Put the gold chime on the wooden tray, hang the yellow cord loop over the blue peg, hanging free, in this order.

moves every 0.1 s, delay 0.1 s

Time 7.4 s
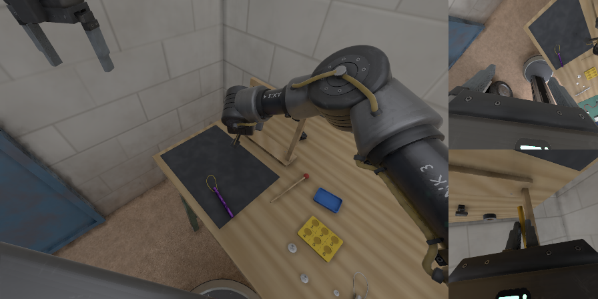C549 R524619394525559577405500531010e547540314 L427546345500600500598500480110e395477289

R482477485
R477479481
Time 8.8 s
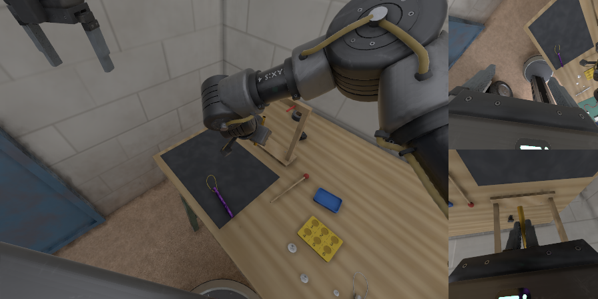C549 R531612360540578548424499565009e547522310 L427546345500600500598500480110e395477290

R537502477492518507500e527482497
R535502477493518508500e527483496
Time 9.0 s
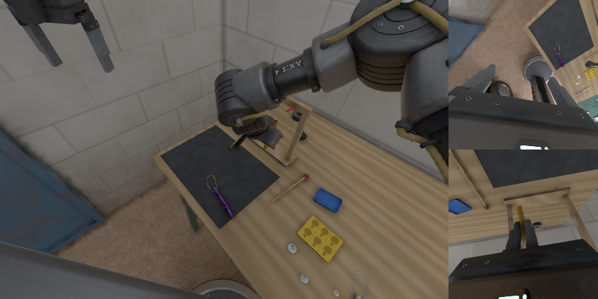C549 R538613355542582539433499574010e553518310 L427546345500600500598500480110e395477290

R535501477493517508500e532485496
R534501477494517508500
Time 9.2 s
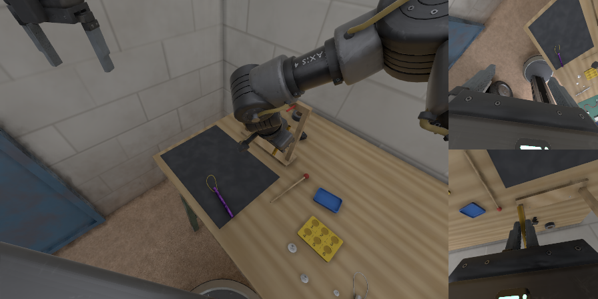C549 R546613350541586529443499582011e559515309 L427546345500600500598500480110e395477289

R535501478495518508500
R535502479495518509500
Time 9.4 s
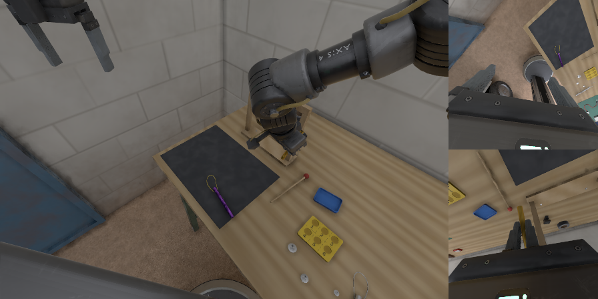C549 R553613346539590521454499589011e568514308 L427546345500600500598500480110e395477290

R534502479496517509500
R533502479497517508500
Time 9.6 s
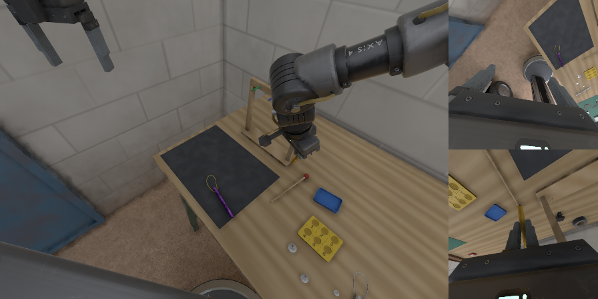C549 R560613341535593514466499594011e579513307 L427546345500600500598500480110e395477289

R534501479497518508500
R534501480498518508500
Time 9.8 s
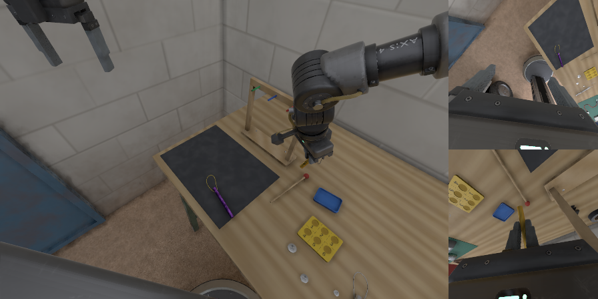C549 R567614337531595508479499598011e589514305 L427546345500600500598500480110e395477289

R535502481499518508500
R535502481499518508500
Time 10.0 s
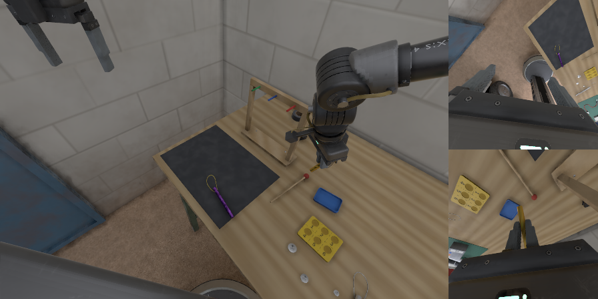C549 R575614333526597503492499600011e599514301 L427546345500600500598500480110e395477289

R535502481499518508500e545502477
R535501482500518508500
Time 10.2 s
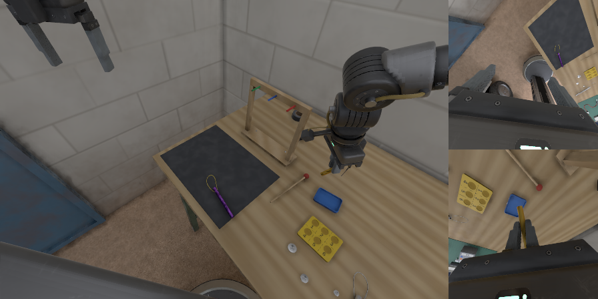C549 R582615329520598499506500600011e609515296 L427546345500600500598500480110e395477289

R534501481501518507500e548509470
R535502481501518506500
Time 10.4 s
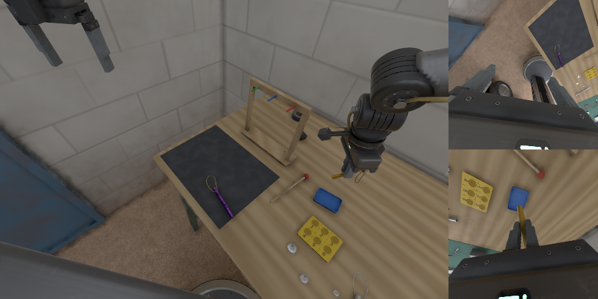C549 R590615325514599498519499598011e619517290 L427546345500600500598500480110e395477290

R537503482502518506500
R537502482502518507500
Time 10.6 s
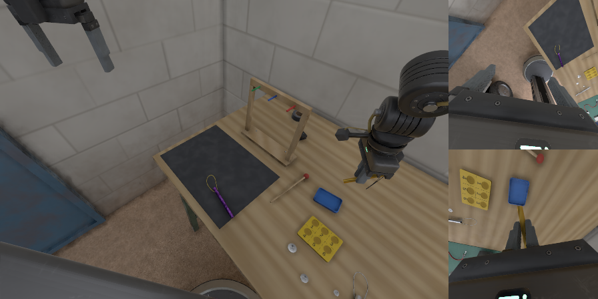C549 R597615321510600497532499595011e628519283 L427546345500600500598500480110e395477289

R537502482502518506500
R537502482503518505500
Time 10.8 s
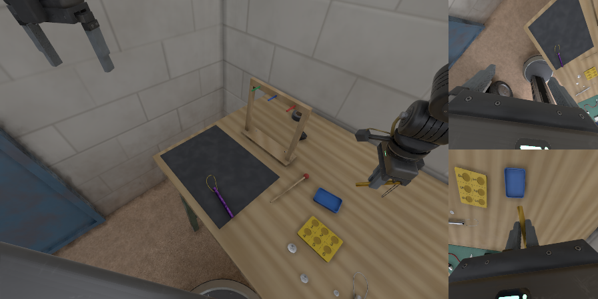C549 R605616317504600498545500589011e636522274 L427546345500600500598500480110e395477289

R537503482503519505500
R538503481504519505500
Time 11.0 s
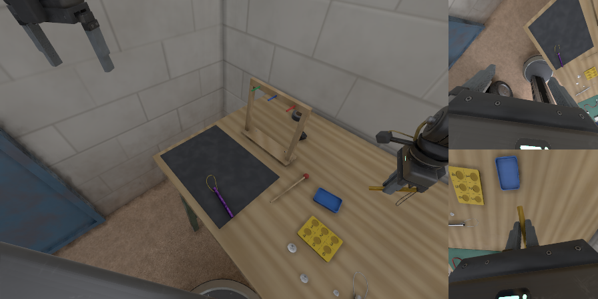C549 R613617313500600500557500582011e643525265 L427546345500600500598500480110e395477290

R539503480504518504500e525512453
R539503480504518504500
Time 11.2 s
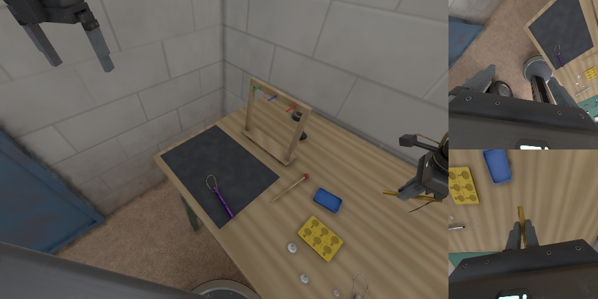C549 R622617309497600504568499574011e649528254 L427546345500600500598500480110e395477289

R538503480503519503500
R539503480503519503500
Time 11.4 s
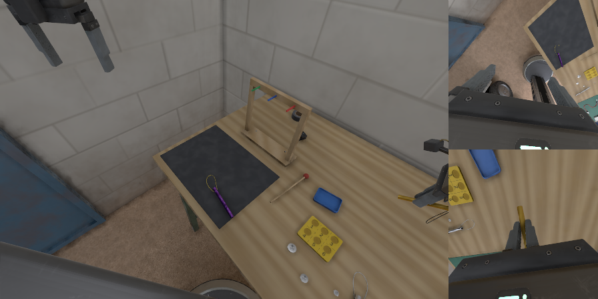C549 R630618305495600507577500564011e653531245 L427546345500600500598500480110e395477290

R540504479504519502500
R540504478504518502500
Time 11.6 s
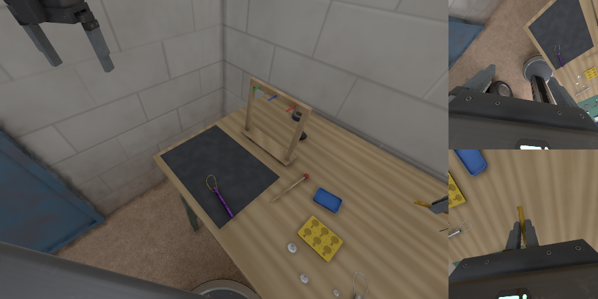C549 R639619300494599510585500552011e656536235 L427546345500600500598500480110e395477289

R541504477504519501500
R541504478504519501500
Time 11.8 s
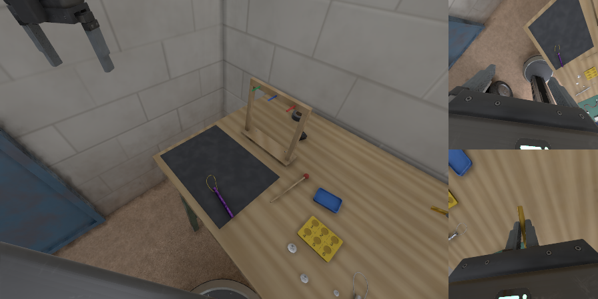C549 R647619295494599514592500540011e657541226 L427546345500600500598500480110e395477290

R541505477504519501500
R541504476504519501500
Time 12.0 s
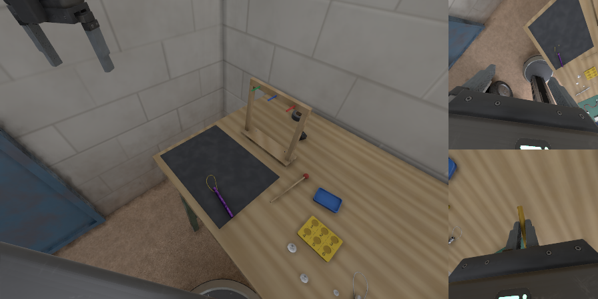C549 R656621291495598518596500526011e658546218 L427546345500600500598500480110e395477290

R541504474504520500500
R541505473503520500500
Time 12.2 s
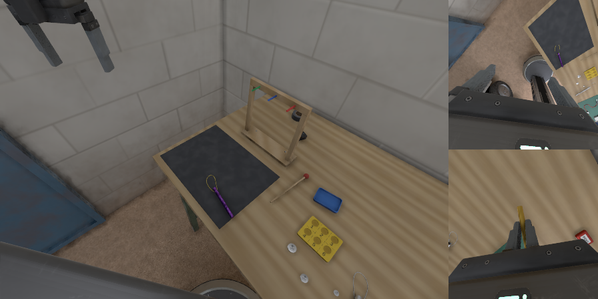C549 R665621285497598522599500512011e658551211 L427546345500600500598500480110e395477289

R540505473503519499500
R540505473503519499500e496511475
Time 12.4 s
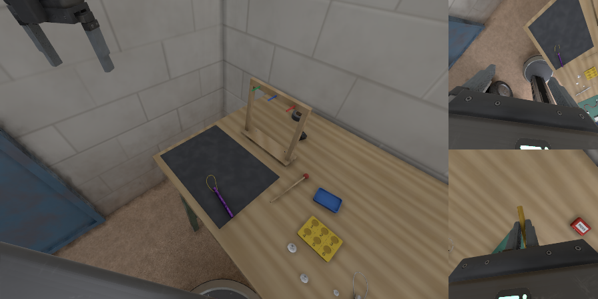C549 R674623279500597524600500498011e657556205 L427546345500600500598500480110e395477290

R541505472503519499500e495505476
R541505470503520499500e496502479
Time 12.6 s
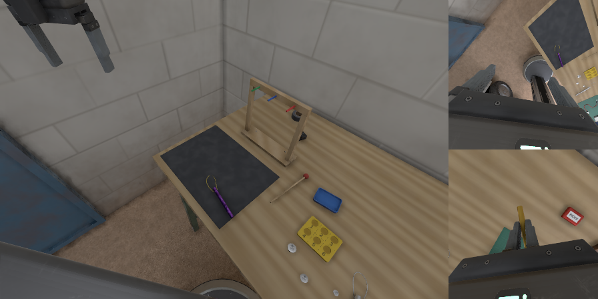C549 R682624273504596526599500484011e656557200 L427546345500600500598500480110e395477290

R540505470502520498500e495500481
R540504469502519498500e496500485
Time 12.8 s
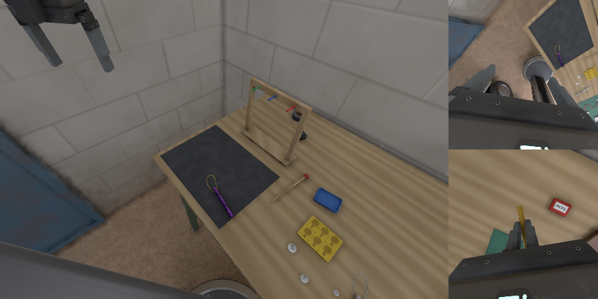C549 R691625266509596527595500469011e655557196 L427546345500600500598500480110e395477290

R539505468502519498500e496501486
R538506468502519498500
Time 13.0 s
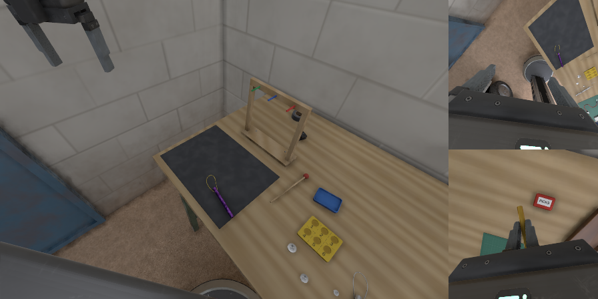C549 R699626259513595527590500456011e654557193 L427546345500600500598500480110e395477290

R538506468502520498500
R538506467502520499500
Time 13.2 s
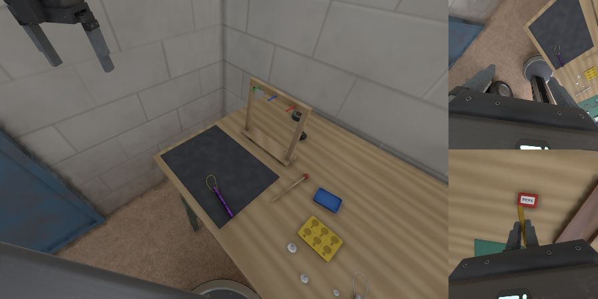C549 R707627252518595526583500444011e653557191 L427546345500600500598500480110e395477290

R537506466502520499500
R535506465501519498500
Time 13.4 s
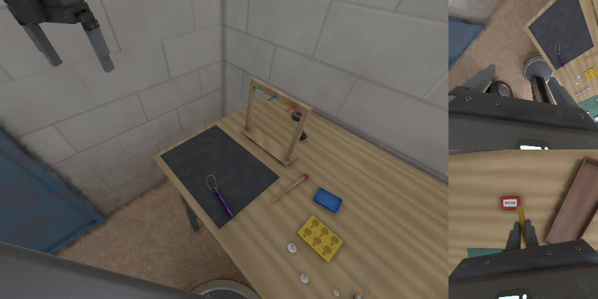C549 R715629245522594525573501432011e653557191 L427546345500600500598500480110e395477290

R534507464500519498500e501503503
R534507465500520498500
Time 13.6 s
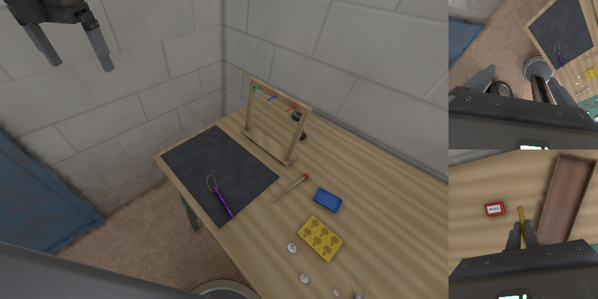C549 R723630237526594521563500422011e653558191 L427546345500600500598500480110e395477290

R533506467501519498500
R526505474500514498500
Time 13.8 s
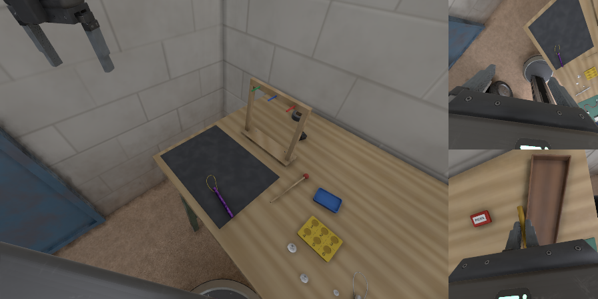C549 R730632229530594518551500414011e654557193 L427546345500600500598500480110e395477290

R517503483500510499500
R509501492
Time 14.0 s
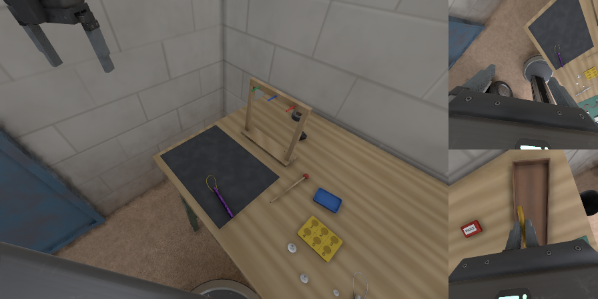C549 R733633225532594516544500410011e654557195 L427546345500600500598500480110e395477290

R504500497500502499500
hold
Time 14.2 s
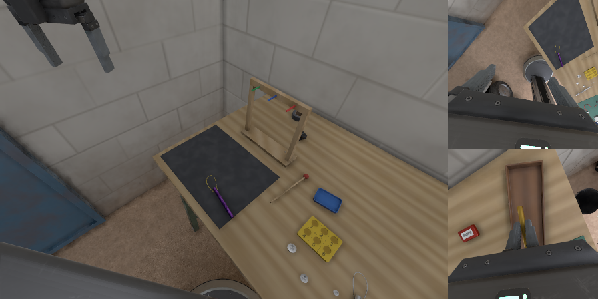C549 R735633224532593515543500410011e655557196 L427546345500600500598500480110e395477290

hold
hold
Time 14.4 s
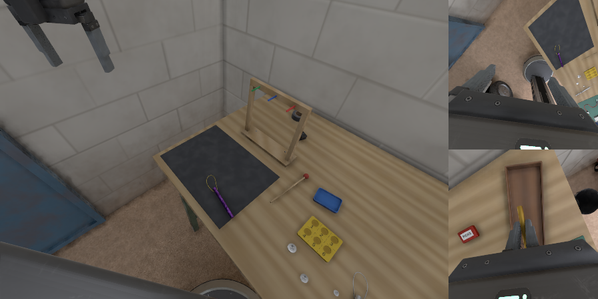C549 R735633224533593515543500410011e654557196 L427546345500600500598500480110e395477290

hold
hold
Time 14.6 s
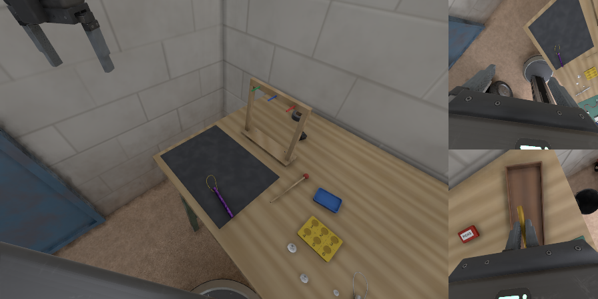C549 R735633224533593515543500410011e654557196 L427546345500600500598500480110e395477290

R499499501
hold
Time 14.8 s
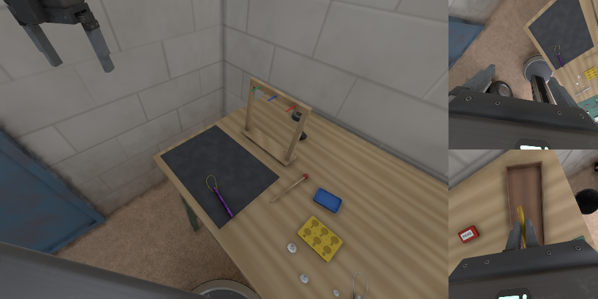C549 R735633225533593515543500410011e654557196 L427546345500600500598500480110e395477290

R500500500500500501500
R500500500
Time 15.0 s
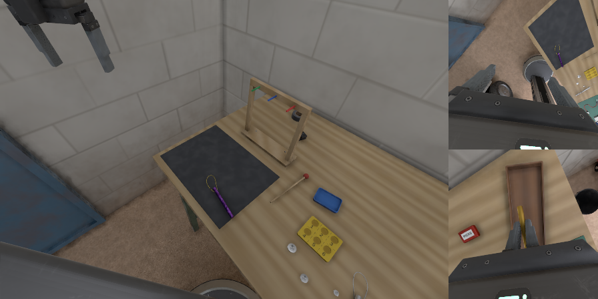C549 R735633225532593515543500410011e655557196 L427546345500600500598500480110e395477290

hold
hold
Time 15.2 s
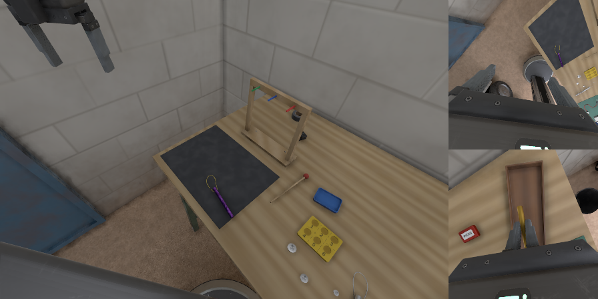C549 R734633225532594515543500410011e655557197 L427546345500600500598500480110e395477290

hold
hold
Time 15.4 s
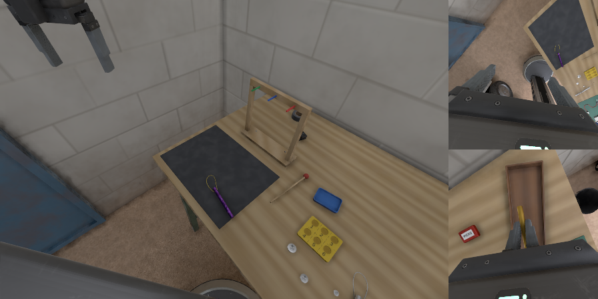C549 R734633225532594515543500410011e655557197 L427546345500600500598500480110e395477290

hold
hold
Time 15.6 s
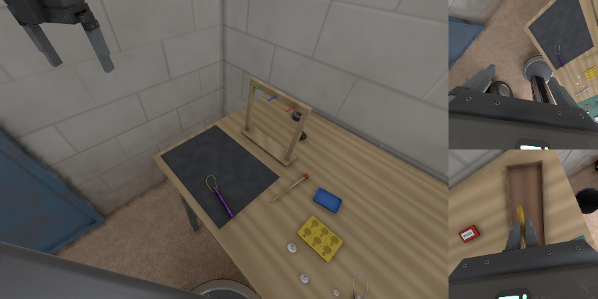C549 R735633225532594515543500410011e655557197 L427546345500600500598500480110e395477290

hold
hold
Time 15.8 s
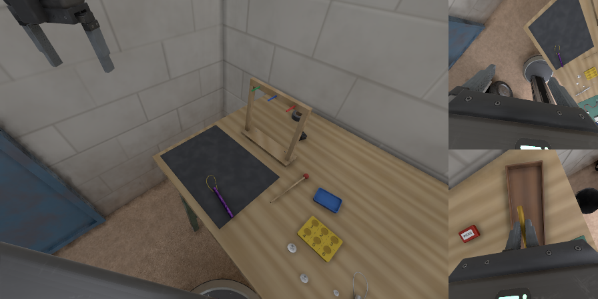C549 R734633225532594515543500410011e655557197 L427546345500600500598500480110e395477290

hold
hold
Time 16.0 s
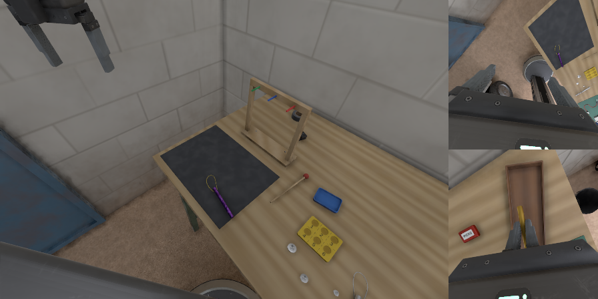C549 R734633225532594515543500410011e655557197 L427546345500600500598500480110e395477290

hold
hold
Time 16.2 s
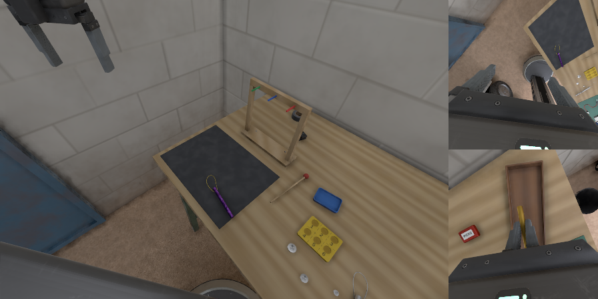C549 R734633225532594515543500410011e655557197 L427546345500600500598500480110e395477290

hold
hold
